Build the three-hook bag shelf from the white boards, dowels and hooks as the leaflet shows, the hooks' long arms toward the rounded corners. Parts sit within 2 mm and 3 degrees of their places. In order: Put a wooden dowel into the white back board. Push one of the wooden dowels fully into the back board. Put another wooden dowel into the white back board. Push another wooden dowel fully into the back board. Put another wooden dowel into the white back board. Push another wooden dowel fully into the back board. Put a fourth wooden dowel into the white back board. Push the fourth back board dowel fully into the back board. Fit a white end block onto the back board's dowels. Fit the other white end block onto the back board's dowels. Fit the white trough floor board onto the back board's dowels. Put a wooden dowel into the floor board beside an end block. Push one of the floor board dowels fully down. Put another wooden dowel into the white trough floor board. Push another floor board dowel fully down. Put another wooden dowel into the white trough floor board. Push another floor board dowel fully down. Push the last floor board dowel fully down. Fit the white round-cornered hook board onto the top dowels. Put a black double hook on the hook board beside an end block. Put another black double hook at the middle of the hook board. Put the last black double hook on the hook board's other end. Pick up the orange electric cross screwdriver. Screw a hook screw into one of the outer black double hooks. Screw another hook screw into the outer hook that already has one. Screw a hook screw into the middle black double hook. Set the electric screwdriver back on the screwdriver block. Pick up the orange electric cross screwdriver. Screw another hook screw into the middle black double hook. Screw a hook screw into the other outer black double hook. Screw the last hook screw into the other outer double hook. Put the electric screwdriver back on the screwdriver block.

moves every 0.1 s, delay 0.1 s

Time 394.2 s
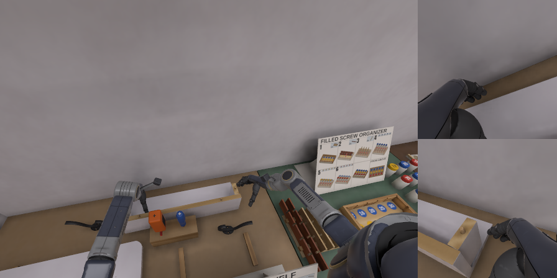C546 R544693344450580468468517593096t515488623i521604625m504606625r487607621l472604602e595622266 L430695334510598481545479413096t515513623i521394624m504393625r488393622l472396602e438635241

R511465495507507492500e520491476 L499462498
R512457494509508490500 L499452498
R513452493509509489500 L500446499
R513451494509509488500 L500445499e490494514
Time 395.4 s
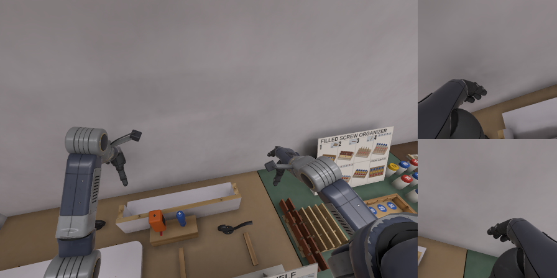C546 R564635341493598518508482598096t515488623i521604625m504606625r488607621l472604602e607615243 L427630332509598484546482413096t515513623i521394624m504393625r488393622l472396602e428626258

R507473496505505493500 L466485463514497508500
R504483496503503495500 L462495460515497509500
R501492498e504496506 L461500459515497509500
R500498499 L463500461514497508500
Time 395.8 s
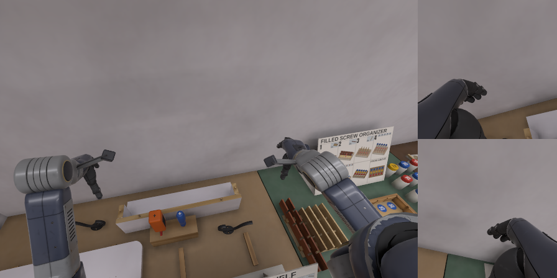C546 R567625340504597525513474596096t515488623i521604625m504606625r488607621l472604602e608614246 L412625317497600506550507414096t515513623i521394624m504393625r488393622l472396602e431633244

R500500500500500500500 L470500467512497507500
L477501476509498506500
L488501487505499503500
R500500499 L496500495
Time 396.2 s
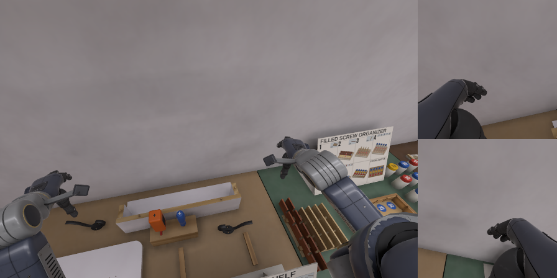C546 R567625341504597525513475596096t515488623i521604625m504606625r488607621l472604602e608614247 L400625305487597522551525418096t515513623i521394624m504393625r488393622l472396602e444638227

hold
hold
hold
hold
hold
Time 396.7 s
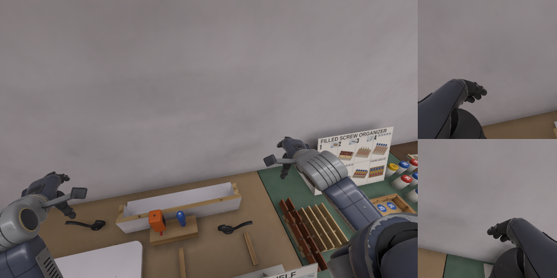C546 R567625341504597525513475596096t515488623i521604625m504606625r488607621l472604602e608614247 L400625305487597522551526418096t515513623i521394624m504393625r488393622l472396602e446638226

R500499498
hold
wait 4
B499502500
B496507500
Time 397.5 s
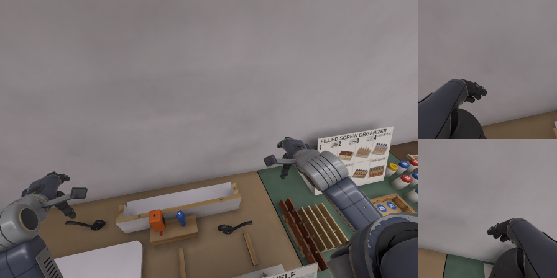C546 R567625340504597525513475596096t515488623i521604625m504606625r488607621l472604602e608614247 L400625305487597522551526418096t515513623i521394624m504393625r488393622l472396602e446638226

B492516500
B488525500
B484534501
B481541501
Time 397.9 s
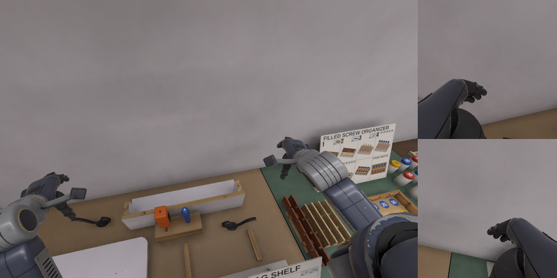C546 R566625340503597525513475596096t515488623i521604625m504606625r487607621l472604602e608614246 L399624304486597522551526418096t515513623i521394624m504393625r488393622l472396602e445638226

R496498497 B477547500
B475552500
B473556501
B472559501
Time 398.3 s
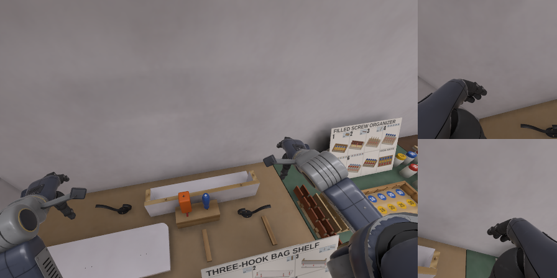C546 R567625340504597525513475596096t515488623i521604625m504606625r488607621l472604602e611614248 L399625305487597522551526418096t515513623i521394624m504393625r488393622l472396602e448638228

B470561500
B470561500
B471560501
B473558501
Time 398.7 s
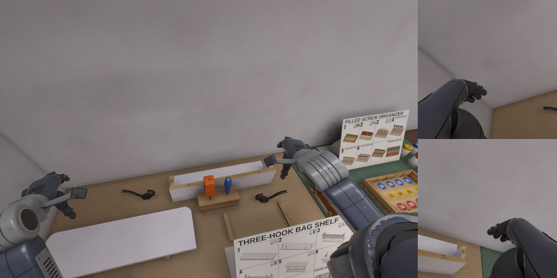C546 R567625340504597525513474596096t515488623i521604625m504606625r488607621l472604602e611614249 L400625305487597522551526418096t515513623i521394624m504393625r488393622l472396602e449638228

B474554501
B477548500
B480542500
B483535500
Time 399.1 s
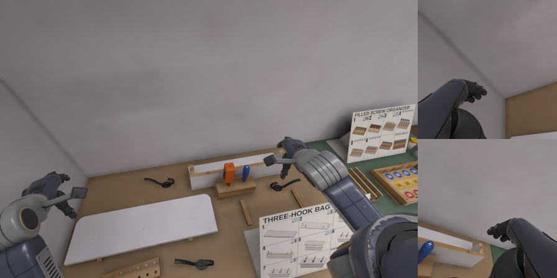C546 R567625341504597525513474596096t515488623i521604625m504606625r488607621l472604602e611614249 L400625305487597522551526418096t515513623i521394624m504393625r488393622l472396602e449638228

B487527501
B491519501
B495510500
hold
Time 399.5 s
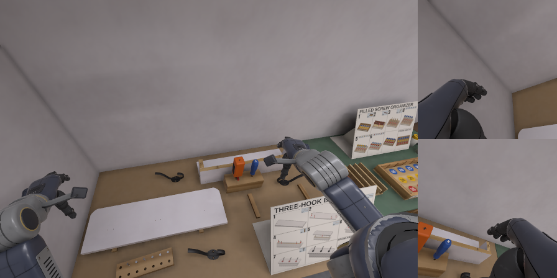C546 R567624341504597525513474596096t515488623i521604625m504606625r488607621l472604602e610614248 L400625306487597522551526418096t515513623i521394624m504393625r488393622l472396602e447638227

hold
hold
hold
hold
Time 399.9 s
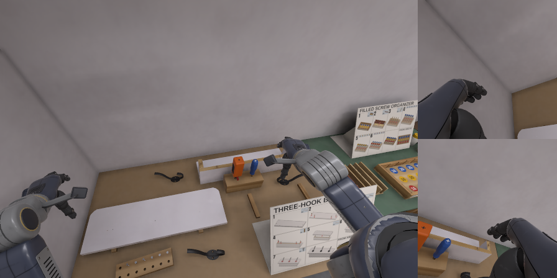C546 R567625340504597525513475596096t515488623i521604625m504606625r488607621l472604602e607614246 L400625305486597522551526418096t515513623i521394624m504393625r488393622l472396602e445638225

hold
hold
hold
hold
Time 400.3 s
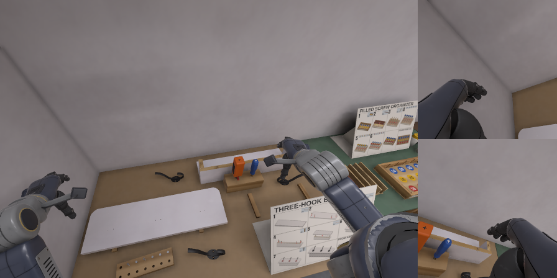C546 R567625340504597525513474596096t515488623i521604625m504606625r488607621l472604602e609614247 L400625305487597522551526418096t515513623i521394624m504393625r488393622l472396602e446638226

hold
hold
Re491509499
Re479521498
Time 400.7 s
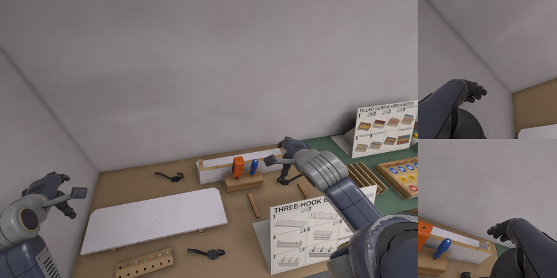C546 R567625340504597525513475596096t515488623i521604625m504606625r488607621l472604602e608614246 L400625305487597522551526418096t515513623i521394624m504393625r488393622l472396602e446638226

Re471526498
Re469525499
Re467523500
Re467521501
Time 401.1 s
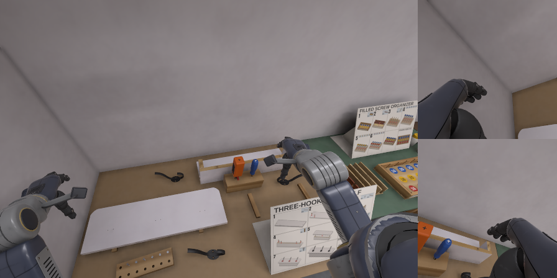C546 R567625340504597525513475596096t515488623i521604625m504606625r488607621l472604602e597624246 L400625305487597522551526418096t515513623i521394624m504393625r488393622l472396602e446638226

Re467518502
Re467516502
Re476510502
hold
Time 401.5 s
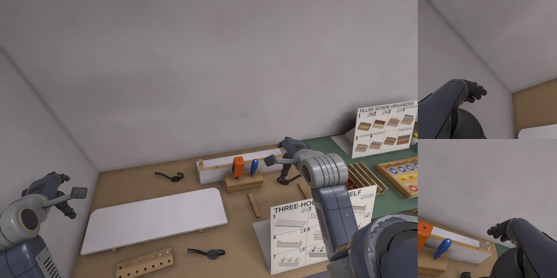C546 R567625340504597525513475596096t515488623i521604625m504606625r488607621l472604602e583632246 L400625305487597522551526418096t515513623i521394624m504393625r488393622l472396602e446638226

hold
hold
hold
hold
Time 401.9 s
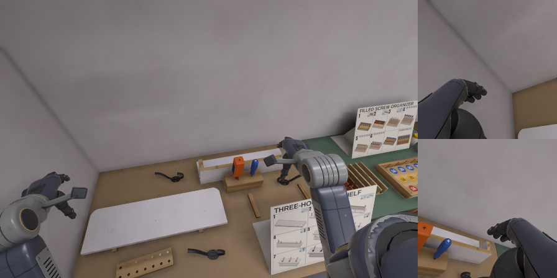C546 R567625340504597525513475596096t515488623i521604625m504606625r488607621l472604602e580633246 L400625305487597522551526418096t515513623i521394624m504393625r488393622l472396602e446638226

hold
R497499498t500502501i500499500m500499500r500499500 L499501499500499500500
R487499496498503502500t500510502i500491501m500491500r500490500l500493504 L498510499500495498500
R474499493496506504500t500511502i500489501m500488500r500488500l500491505 L496520499500491496500
R461499491495509505500t500513501i500493499m500488500r500488500l500491504 L494528499499487494500
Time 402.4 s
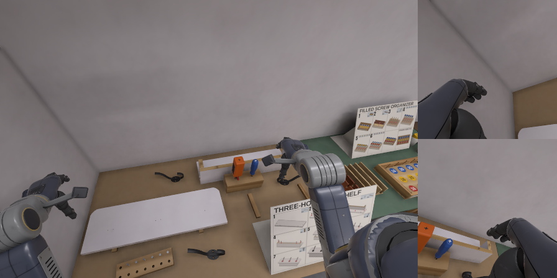C546 R565625340503597524515476596096t515490624i521599626m504604625r488604622l472603603e580633247 L399627305487597521554525420096t515513623i521394624m504393625r488393622l472396602e447638225

R452500489493511506500t500503500m500495500r500495500l500496502 L492534499499484493500
R450504489493511506500t500502500i500502499m500496500r500496500l500498501e500493544 L492536499499483493500
R454510490493510506500t500501500i500501500m500499500l500498501e493495536 L492536499499483493500
R466522492493510506500t500514501i500494501m500496500e486502514 L493535499499483493500
